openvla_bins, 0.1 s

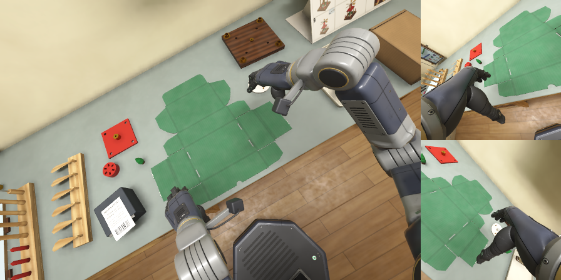R 156 -112 522, 18 35 92, -67 -64 37, 96, tips 15 -12 123, 21 106 124, 4 106 125, -13 107 122, -28 104 102. L -42 186 533, 18 35 92, 67 64 -37, 96, tips 15 12 123, 21 -106 124, 4 -106 125, -13 -107 122, -28 -104 102. Base. Camera 1484, -18 -35 -92

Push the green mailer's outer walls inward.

128 128 128 128 128 128 255 128 128 128 128 128 128 128 128 128 128 128 128 128 128 128 128 128 128 128 128 128 255 128 128 128 128 128 128 128 128 128 128 128 128 128 128 128 128 128 128
